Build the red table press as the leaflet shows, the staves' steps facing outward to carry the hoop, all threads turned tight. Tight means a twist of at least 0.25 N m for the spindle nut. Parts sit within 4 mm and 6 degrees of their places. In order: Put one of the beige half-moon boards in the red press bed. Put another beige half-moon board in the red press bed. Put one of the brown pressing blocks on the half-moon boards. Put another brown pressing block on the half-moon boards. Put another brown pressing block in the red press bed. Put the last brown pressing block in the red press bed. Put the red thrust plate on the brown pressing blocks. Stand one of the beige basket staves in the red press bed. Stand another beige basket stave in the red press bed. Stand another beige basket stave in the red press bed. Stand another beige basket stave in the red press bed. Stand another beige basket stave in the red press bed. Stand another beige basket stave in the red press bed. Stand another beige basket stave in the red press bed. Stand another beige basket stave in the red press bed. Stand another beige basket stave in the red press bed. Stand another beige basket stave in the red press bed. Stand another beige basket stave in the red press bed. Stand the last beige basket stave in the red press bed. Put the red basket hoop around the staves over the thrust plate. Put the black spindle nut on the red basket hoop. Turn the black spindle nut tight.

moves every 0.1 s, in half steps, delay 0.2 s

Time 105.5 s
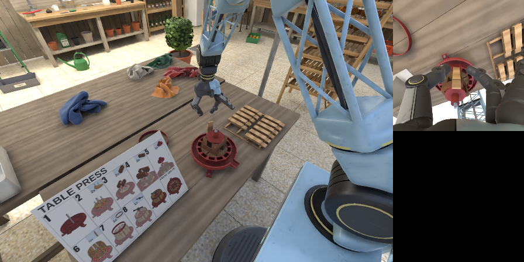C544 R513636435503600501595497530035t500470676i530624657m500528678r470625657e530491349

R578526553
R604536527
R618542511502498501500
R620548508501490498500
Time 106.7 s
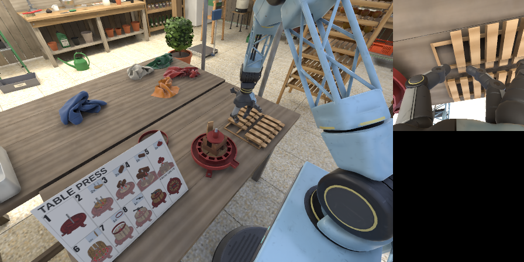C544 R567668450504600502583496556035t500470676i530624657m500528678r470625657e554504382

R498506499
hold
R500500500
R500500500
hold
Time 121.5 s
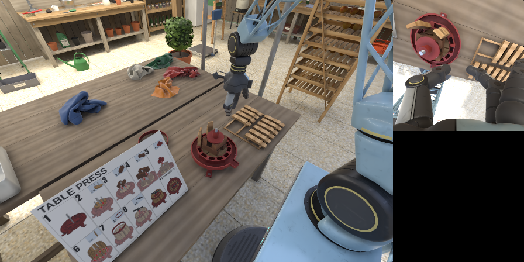C544 R547625420500600498555501583036t500470676i530623659m500528678r470618663e569473344

R572574580506534497500
R559578586505528496500
R551580588504522497500
R548584589504518497500
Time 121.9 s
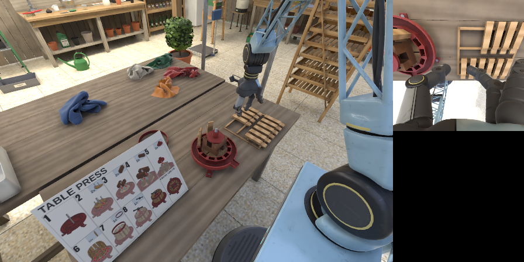C544 R564641437502600501575498566036t500470676i530623659m500529678r470619662e567483362

R544588585504514497500
R532588569505510498500
R523584549505506498500
R510562526
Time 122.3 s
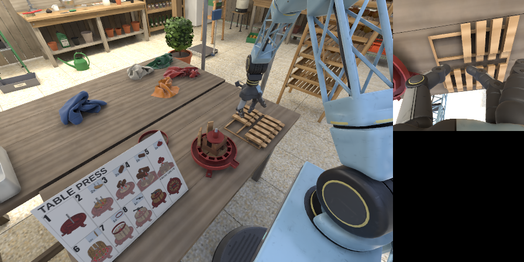C544 R574660455504600501582496557036t500470676i530623659m500529678r470619662e568499383

R500540509
R496518500502500501500
R498508499
hold
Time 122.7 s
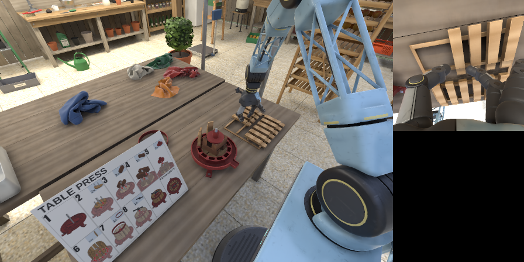C544 R575669458504600502582496556036t500470676i530623659m500529678r470619662e568507389

R498500499
hold
hold
R499512502
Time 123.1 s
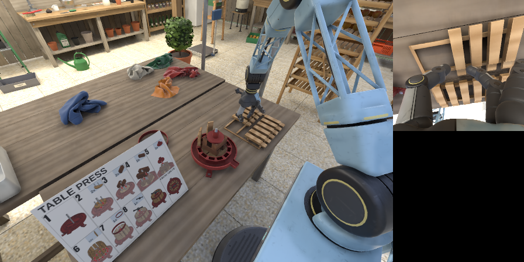C544 R575670458504600503582496556036t500470676i530623659m500529678r470619662e568507389

R497522501
R498522499
R498514499
R494506494
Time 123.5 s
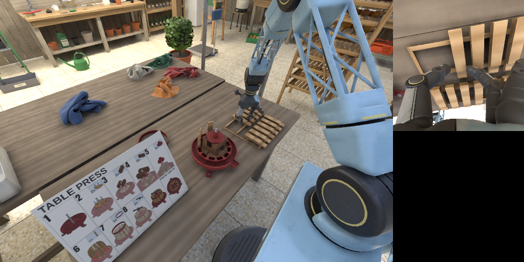C544 R575673458504600502582496556036t500470676i530623659m500529678r470619662e567509391

R490502490
R489500487
R491500488
R496504495
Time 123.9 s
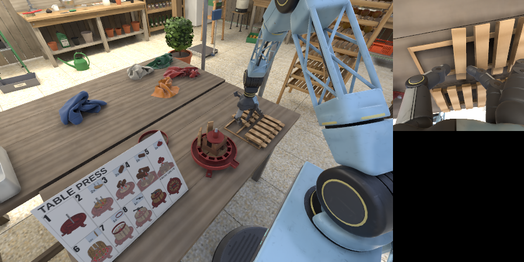C544 R573674457504600503582496556036t500470676i530623659m500529678r470619662e566509391

R500510500
R503512502
R502512501
R500508500
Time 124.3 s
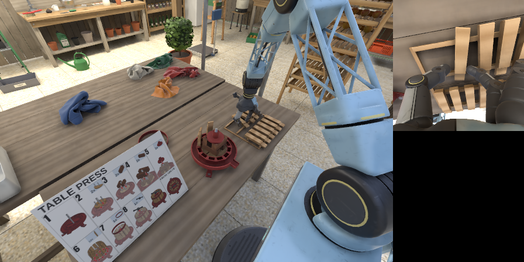C544 R572676456504600502582496556036t500470676i530623659m500529678r470619662e566510391

hold
hold
hold
Rt500504500i500502498m500497500
Rt500505500m500495500
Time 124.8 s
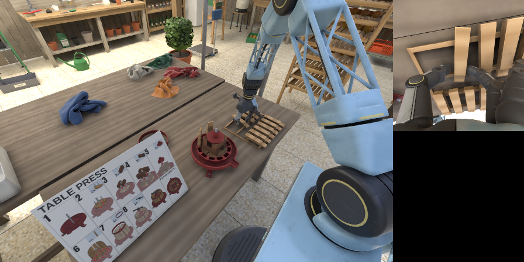C544 R572677456504600502582496556036t500470676i530623659m500529678r470619662e566511392

Rt500505500
Rt500505500m500495500
Rt500505500m500495500
Rt500501500m500499500
R501490503505500503500i500501499r500505496
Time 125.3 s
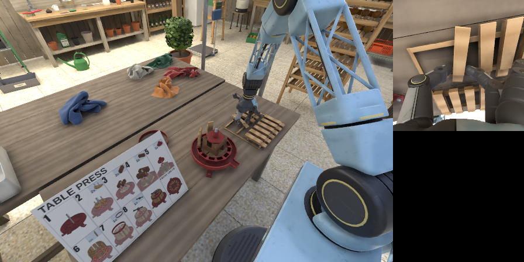C544 R572677456504600503582496556025t500475676i530622659m500524678r470619662e566511392

R502472508512498507500r500504496
R503452511520498514500i500501499m500499499r500503497
R496440516524498518500t500502499i500501499m500497499
R489438519524498518500
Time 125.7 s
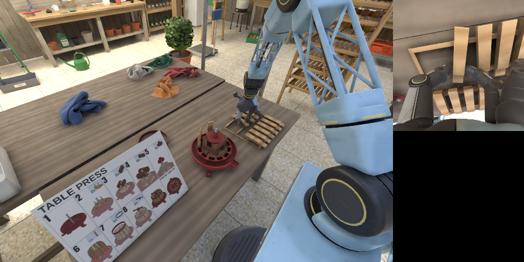C544 R573673458500600509582495557025t500475676i530621660m500524678r470620661e573505389

R482442524523498515500
R482452524516500512500m500498500r500504496
R486462520
R485462510501496503500t500501500
